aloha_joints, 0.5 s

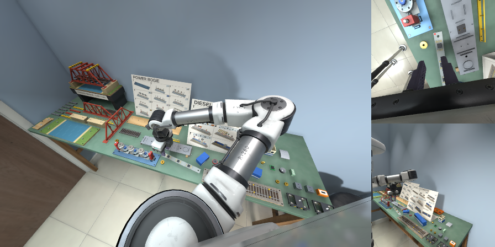R joints 63 104 -102 132 -87 72 14, 595 6 110, 0 1 -100, 80 -60 0, 32. Torso joints 683. Base. Camera 247 -19 674, 66 -16 -73, -23 -97 0
[1.103, 1.813, -1.778, 2.306, -1.521, 1.250, 0.239, 0.29, 0.683, 0.000, 0.000, 0.000]

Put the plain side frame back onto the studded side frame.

[1.334, 1.790, -1.877, 2.381, -1.639, 1.198, 0.135, 0.29, 0.684, 0.000, 0.000, 0.000]
